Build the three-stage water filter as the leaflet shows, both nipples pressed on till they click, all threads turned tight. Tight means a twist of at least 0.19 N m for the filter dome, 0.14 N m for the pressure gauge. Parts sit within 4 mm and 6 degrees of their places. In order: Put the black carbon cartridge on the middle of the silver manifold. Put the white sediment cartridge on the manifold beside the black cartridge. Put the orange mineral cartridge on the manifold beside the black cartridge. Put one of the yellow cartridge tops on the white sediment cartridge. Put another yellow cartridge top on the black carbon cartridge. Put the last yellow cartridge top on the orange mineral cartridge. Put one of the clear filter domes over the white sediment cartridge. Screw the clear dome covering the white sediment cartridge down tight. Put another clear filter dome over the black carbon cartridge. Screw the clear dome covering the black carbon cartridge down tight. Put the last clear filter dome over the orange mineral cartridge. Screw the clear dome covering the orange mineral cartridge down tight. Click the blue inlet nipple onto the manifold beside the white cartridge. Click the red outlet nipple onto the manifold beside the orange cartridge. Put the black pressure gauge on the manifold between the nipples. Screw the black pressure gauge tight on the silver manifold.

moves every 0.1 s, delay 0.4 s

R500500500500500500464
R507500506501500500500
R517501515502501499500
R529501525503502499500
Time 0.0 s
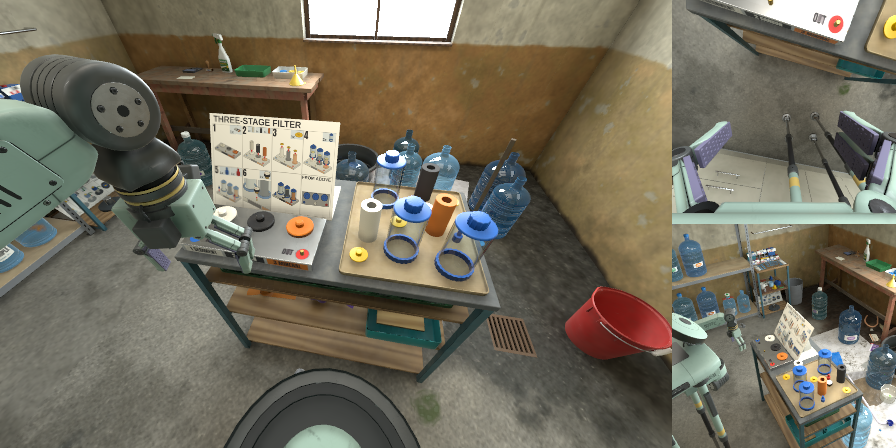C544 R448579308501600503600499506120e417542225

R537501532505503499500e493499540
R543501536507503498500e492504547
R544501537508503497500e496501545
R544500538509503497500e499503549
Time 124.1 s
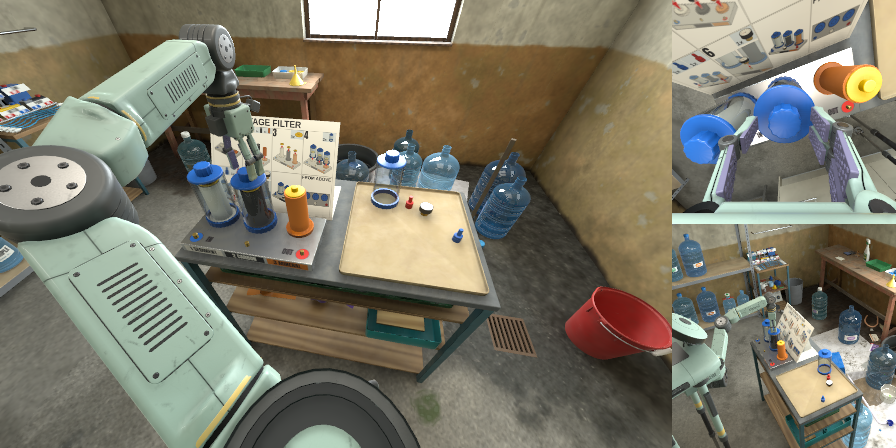C544 R442581385500600500586500448066e432539297

R534476508509497498500e502493497
R546484512512495498500e498502499
R555492515514494497500e495513504
R557497515515494496500e496515506
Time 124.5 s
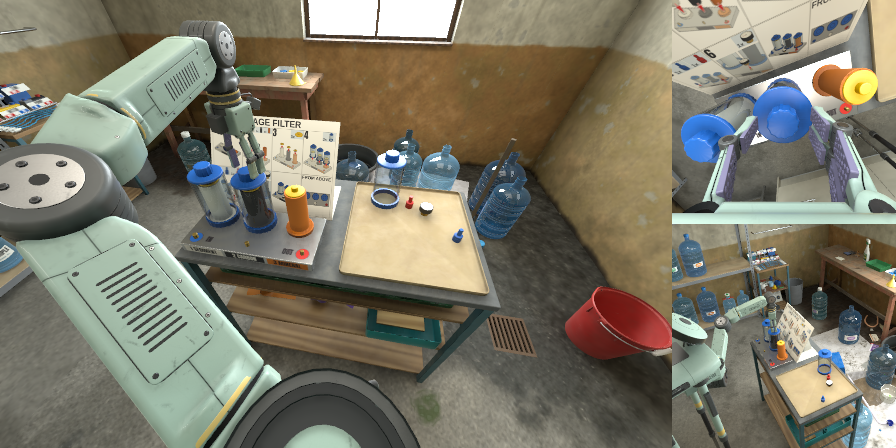C544 R444578385500600502586501449066e432539297

R558501515515494496500e498519511
R558502515514494496500e502515512
R557502515514494495500
R557502515514494495500
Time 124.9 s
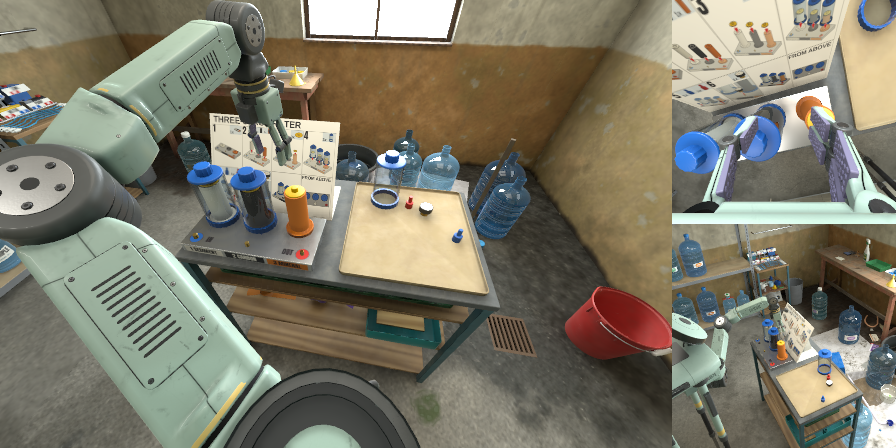C544 R463572390503598519590506456066e432539297

R557502514514495495500
R557503514514495494500
R557503515514495494500e514503517
R557503515514495494500e517514524
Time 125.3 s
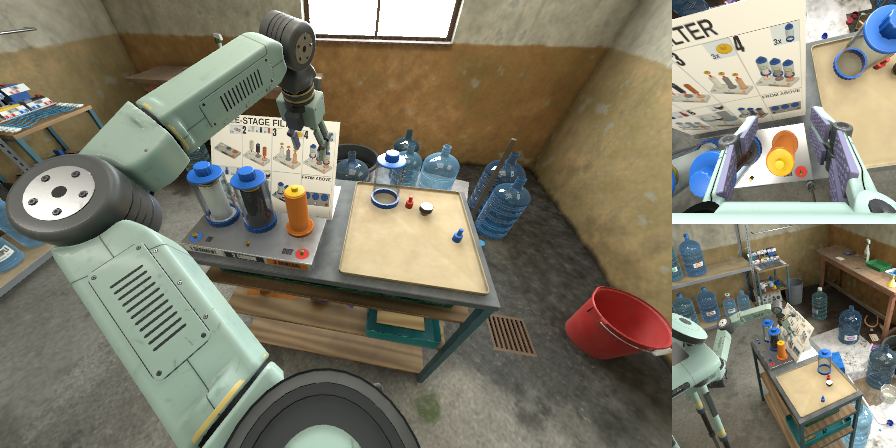C544 R483573395505593536593509464066e433544301

R557503515514495494500e520515526
R558504515514496493500
R554504515514496494500
R550506515513496494500
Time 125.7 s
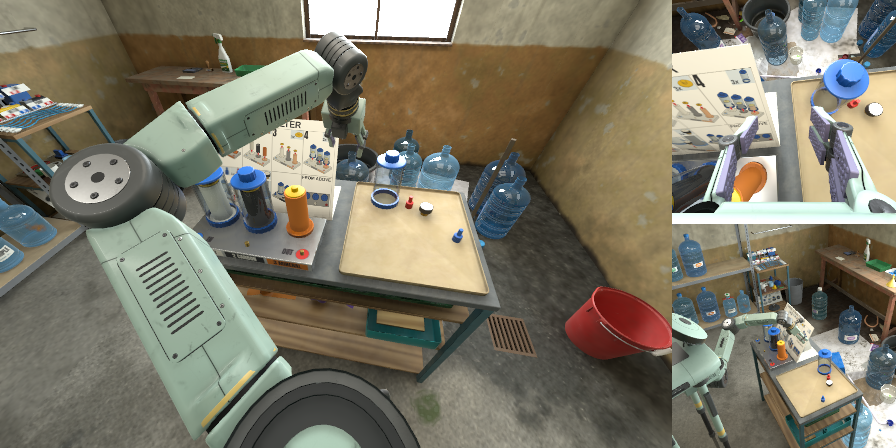C544 R506574401508584554596508473066e438544307

R540508514510497495500
R527510512507498496500
R513507507
hold
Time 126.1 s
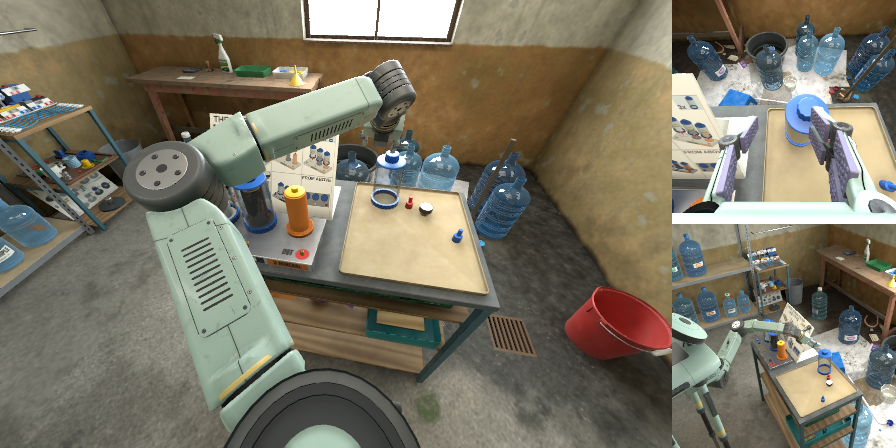C544 R532576408511569571598503482066e448548317

hold
hold
hold
hold
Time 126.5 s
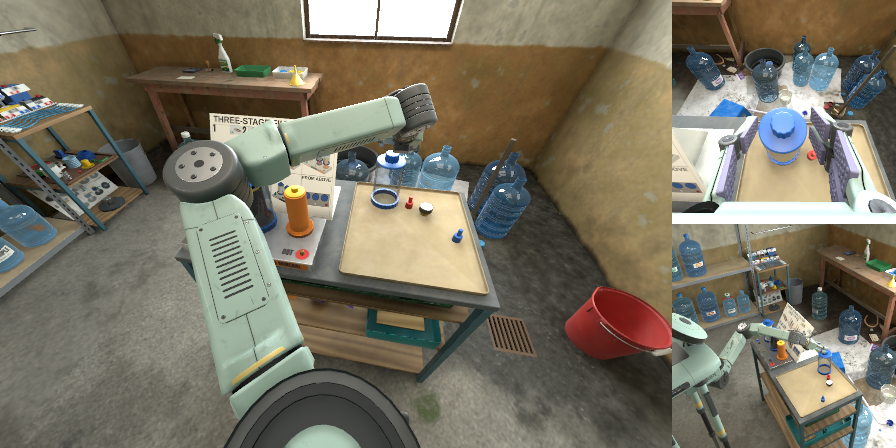C544 R542579411512563577599500484066e455550323

R500512507
R501523514
R502528516
R501521512500500501500
R500511506
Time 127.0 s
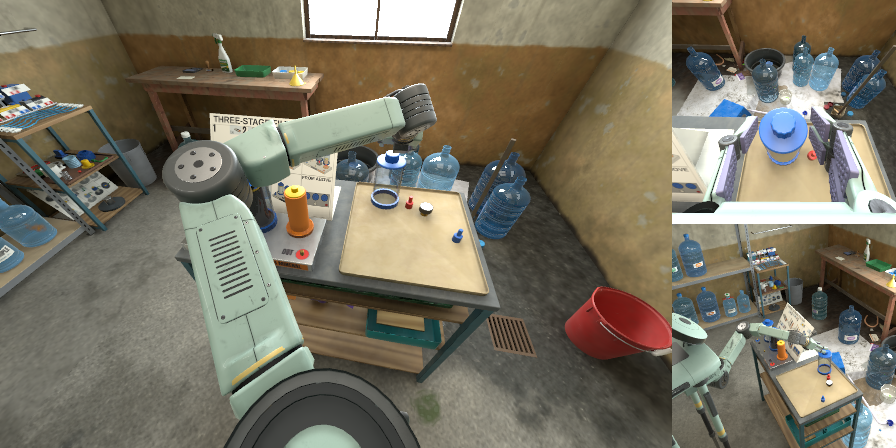C544 R542579412513563577599500484066e455550323

R500504502
hold
R501500499500500500469
hold
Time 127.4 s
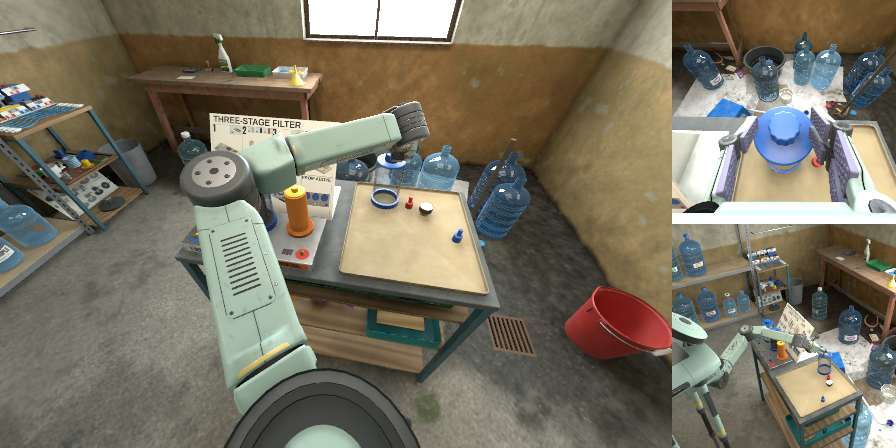C544 R543588417512563577599500484066e457555325

hold
hold
hold
hold
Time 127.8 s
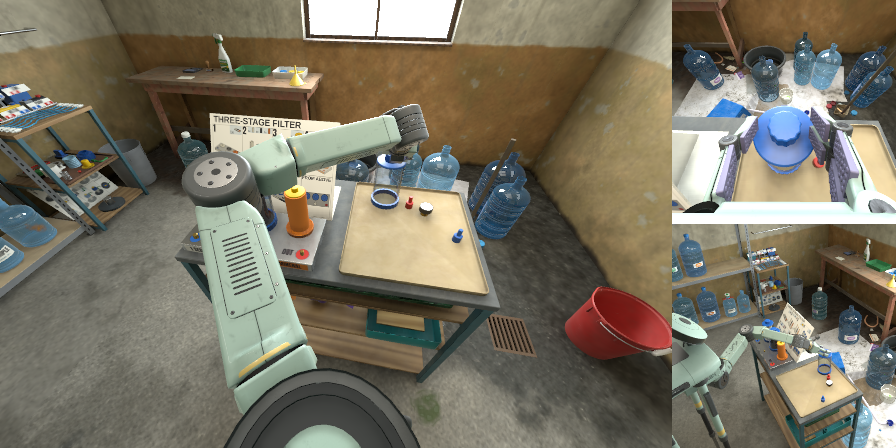C544 R543589417512563577599501484065e457556326

hold
hold
hold
R499500500500500500490
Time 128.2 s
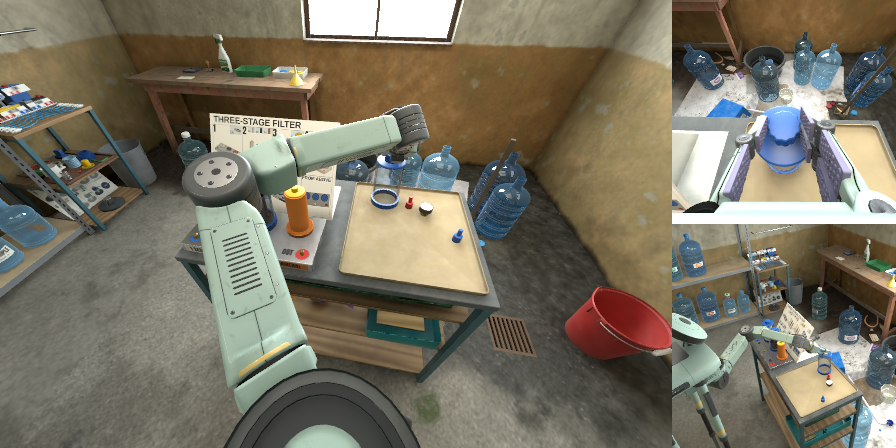C544 R543589417512563577599501484041e457556326

hold
hold
R500500500500500500500
hold
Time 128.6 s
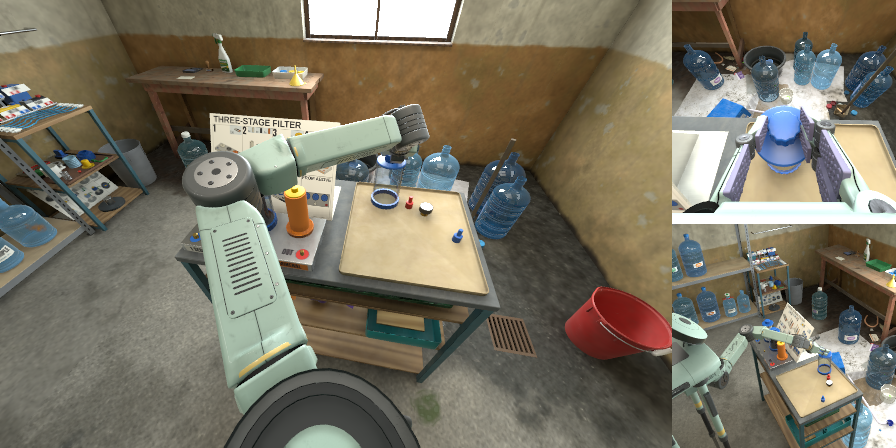C544 R543589417512563577599501484040e457556326

hold
R499486500
R497471499
R490456494500499500500
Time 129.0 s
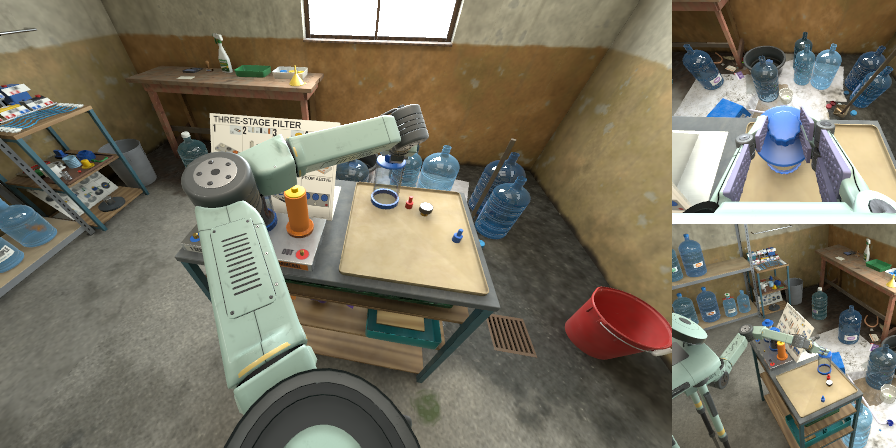C544 R543589417512563577599500484040e457556325

R481453488500498500500
R469457482501497500500
R461465477501497500500
R458472475500497500500e468496476
R455472474499497500500e469504478
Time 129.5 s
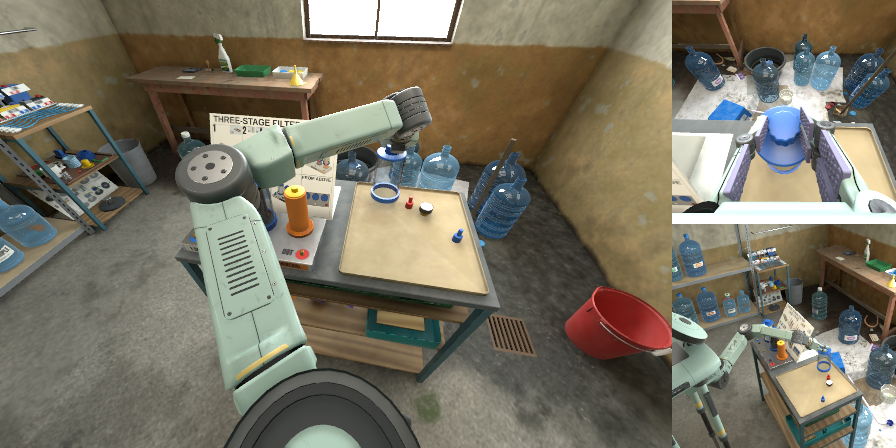C544 R541580416512563576599500484040e457552324

R455473474500497500500e470504476
R454473474500497500500
R456474474500497500500
R456473474500497500500
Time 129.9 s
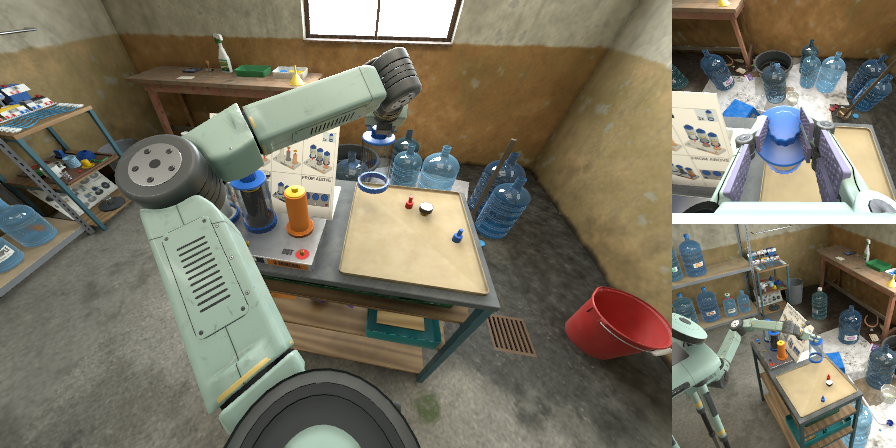C544 R529566409509563577599500488040e446545315

R456474474500496500500
R455473474500496500500
R455473474500497500500
R455475474501497500500
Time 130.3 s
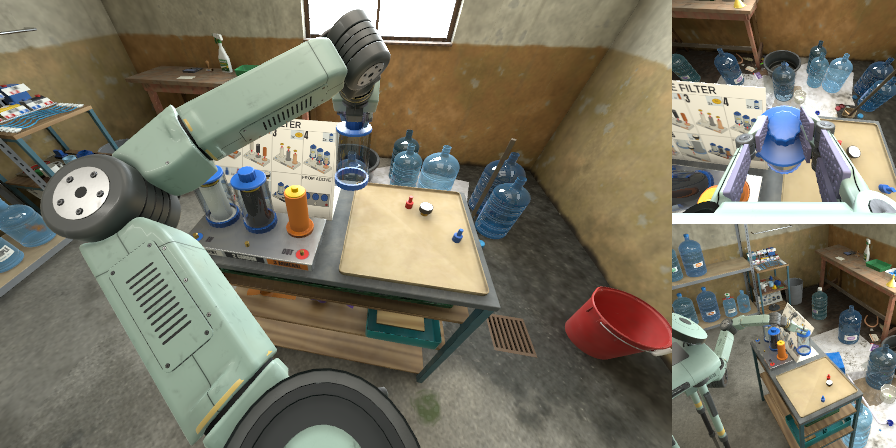C544 R509553397506564577600500492040e434545304

R454481474501496500500
R456491475500496500500
R470517483500496500500
R484541491500496500500
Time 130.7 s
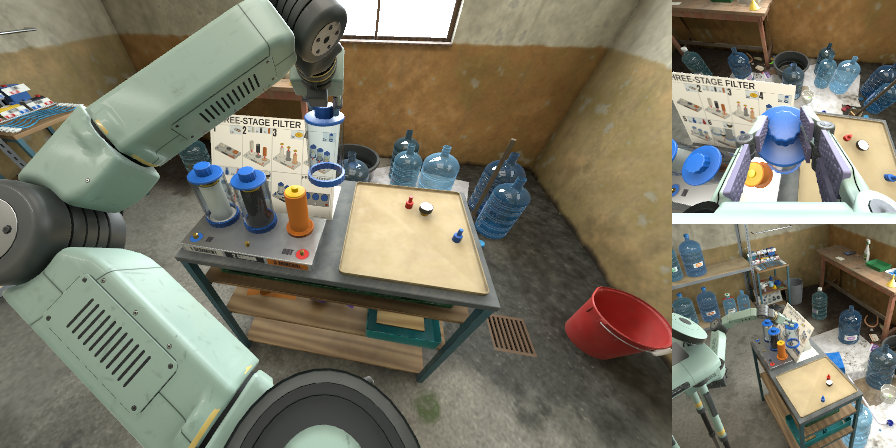C544 R491542387503564577600500496040e425544291

R494556497500497500500e487524485
R498557499500498500500
R500555499500498500500
R500552500499498500500
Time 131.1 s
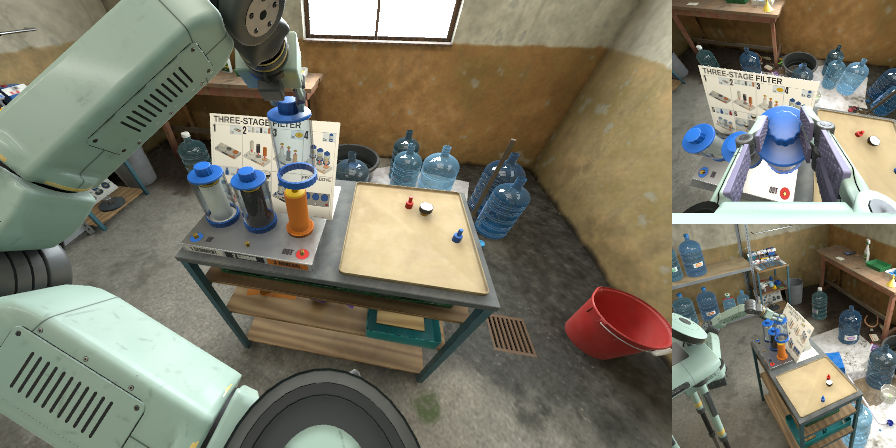C544 R475540377499563577600500502040e417548278

R500542500499498500500
R500528499
R501514499500499499500
hold
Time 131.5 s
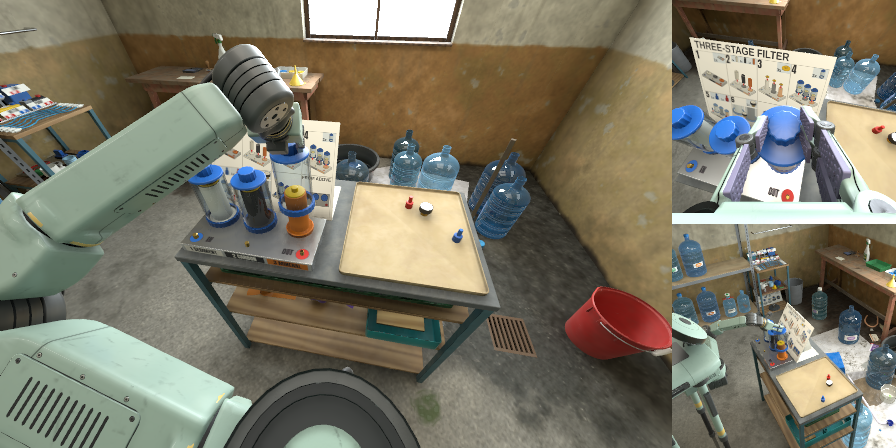C544 R473562376495562578600501505040e413558273

R500499500500500500500
hold
R499500499
R499503499500500501500
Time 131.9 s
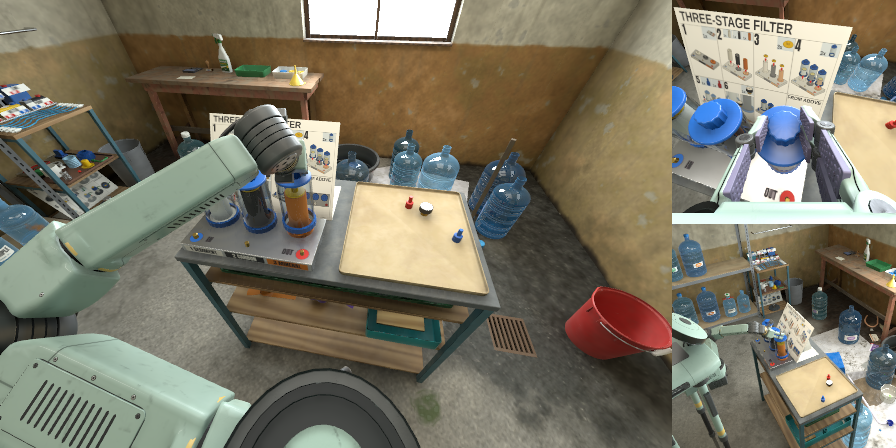C544 R473576376494563577600501507040e411564273

R499506499
R499508499
R500508499
R500505500
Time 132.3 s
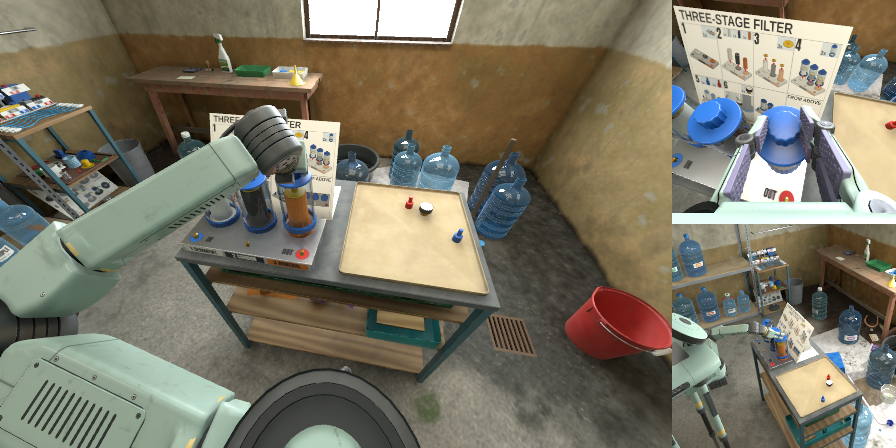C544 R473576376494563577600500508040e411564273

hold
R499501500500500500500
hold
R500501500500500500511
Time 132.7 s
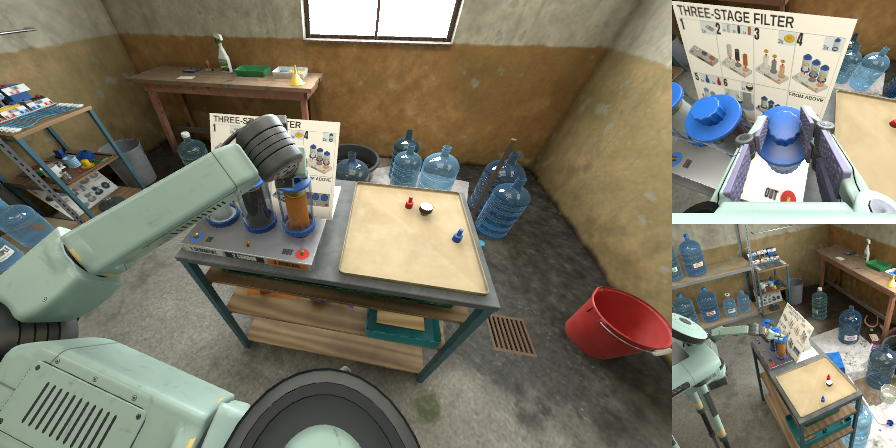C544 R473578376494563577600501508040e411566272

hold
hold
hold
R500500500499499500500
R499499501494497499500
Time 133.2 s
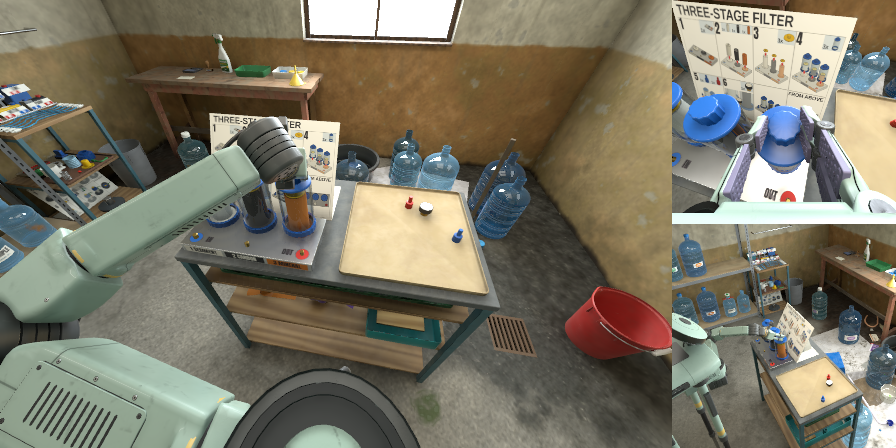C544 R473579376494563578600501507040e411566272

R500498502488494498500
R500497503485492497500
R501498502485491497500
R500500502485491497500
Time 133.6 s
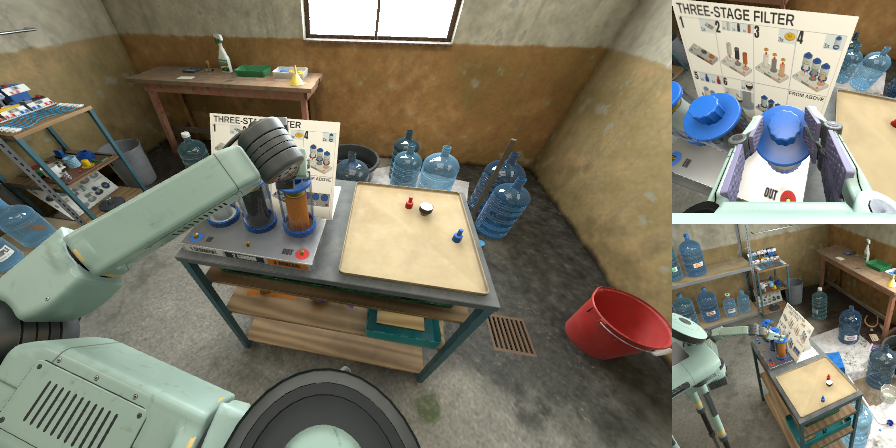C544 R473579376493564577600501508051e411566272

R500501502484491497500
R500501503484490496500
R500501502485491495500
R500502501486491495500
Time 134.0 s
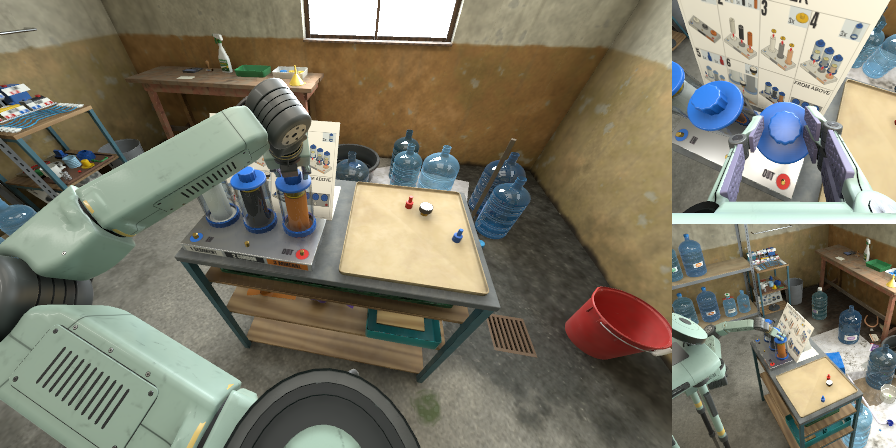C544 R473579377488578561598500519051e415558280

R499502501485491495500
R500502501485490495500
R500502500486491494500
R500503500487491493500
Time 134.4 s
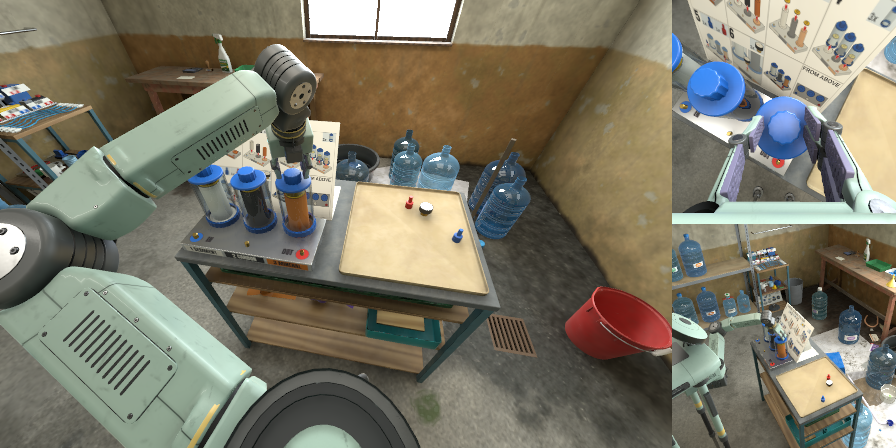C544 R473579378486589543595500530051e421551289

R500502500486491492500
R500503500486491493500e512495513
R500503500488490493500e511490508
R499501500493483495500
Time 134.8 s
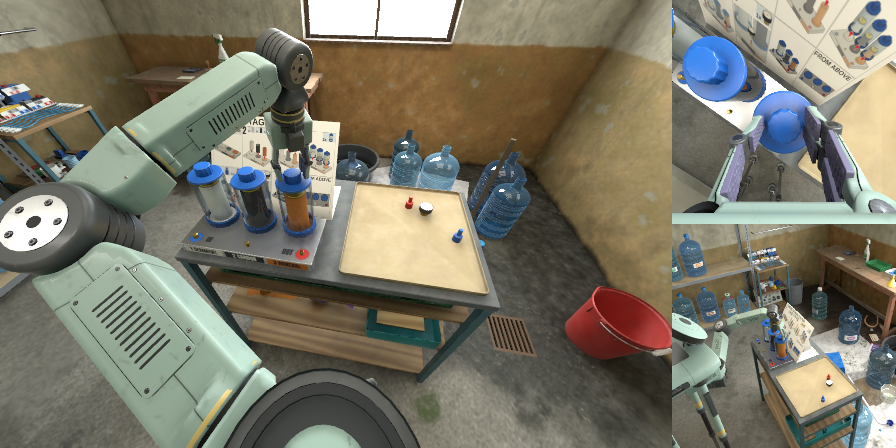C544 R473580378490598520590500544051e427549297

R500500500498474498500
R500500500500461500500
R500500500500450500500
R500500500500443500500
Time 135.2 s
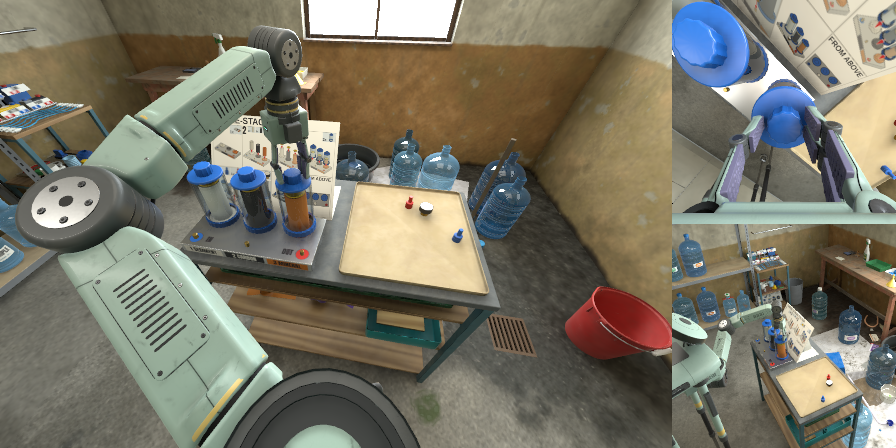C544 R473581378498600502584500554051e431547302

R500500501500443500500e501493497
R500500500501443500500
R500500500501445500500
R500500500500454500500
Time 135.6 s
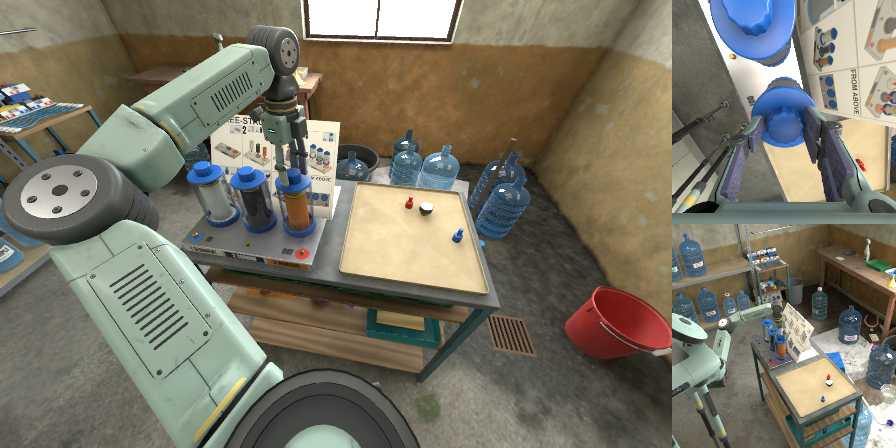C544 R473581378500600500537500593051e432543301

R500500500500468500485
R500500500500492500500
R500500500500516500500e498508503
R500500500500538500500
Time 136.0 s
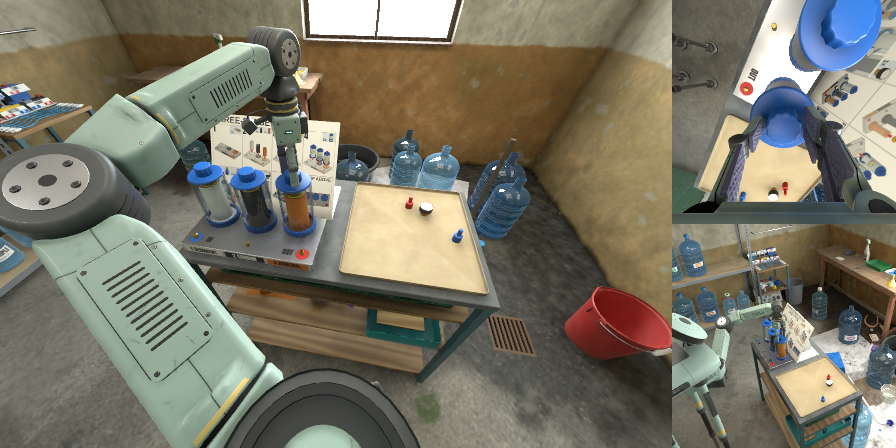C544 R473581378500600501461499592051e433540299

R500501501500551500500
R500501500500556500500
R500501500500557500493
R500501500499557500504
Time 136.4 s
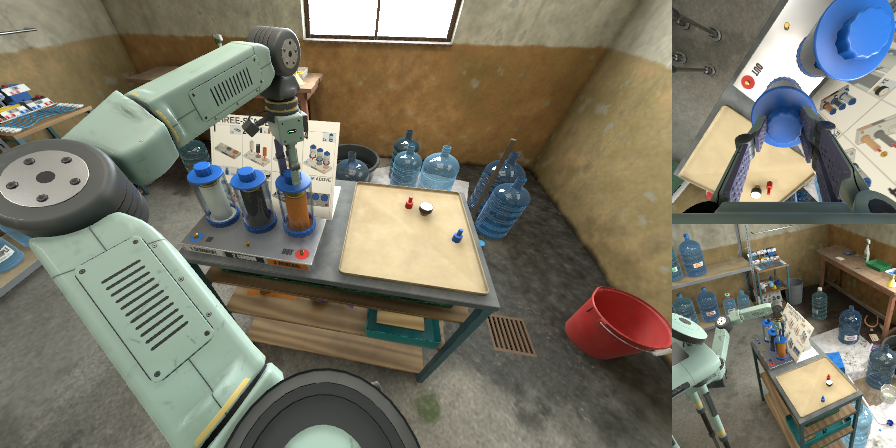C544 R473581378500600500453500588041e434538299

R500501500499558500500
R500501500499558500500
R500501500499559501500e501501502
R500501500499557501500
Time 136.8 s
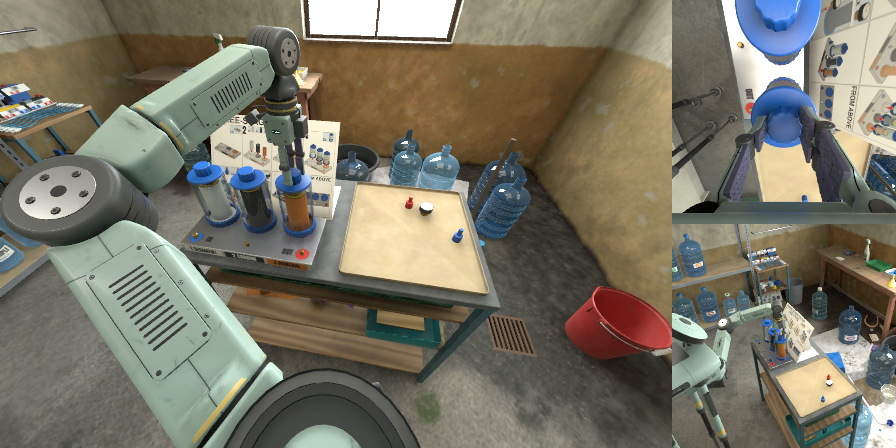C544 R473581378500600501535499594040e432544301

R500501500499557501500
R500501500500557501500e501500501
R499501499500558501500e501495499
R499501499500557501500
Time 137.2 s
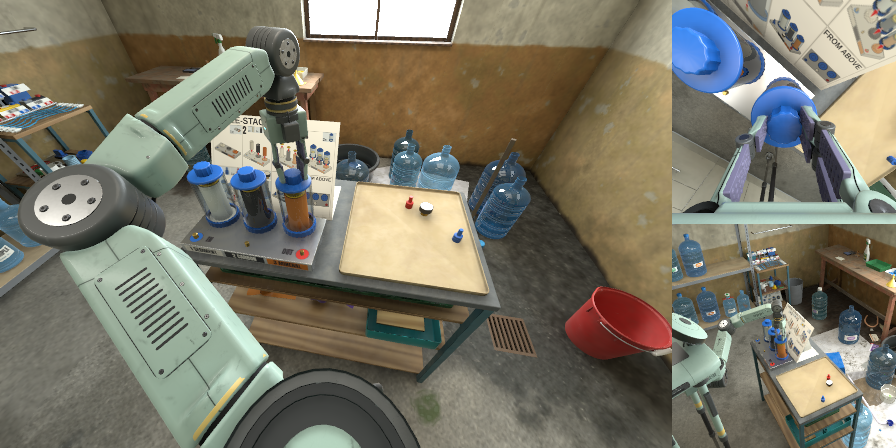C544 R473581378500600501588499547040e432547302

R499501499500557501500e500502502
R499501499500557501500e501496499
R499501499500557501500
R499501499500557501500
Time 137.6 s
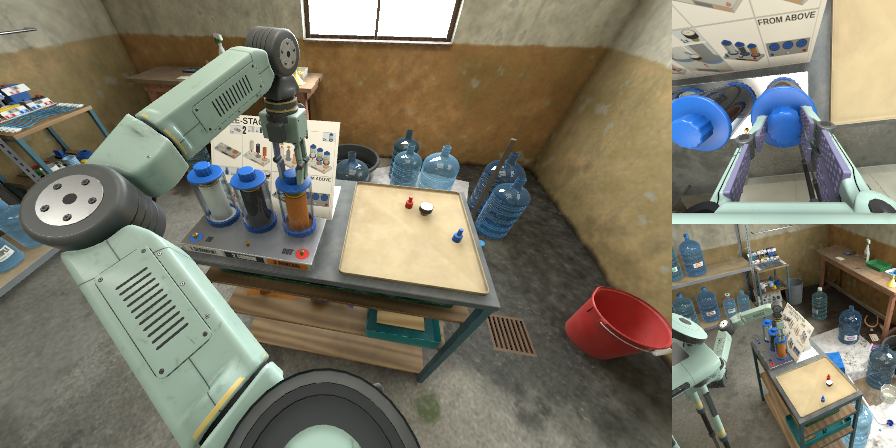C544 R473581378501600500592499460040e432547302

R499501500501556501500e499499499
R499501500501557501500e499495497
R499501500501558501500
R499501500501557501500e498502498
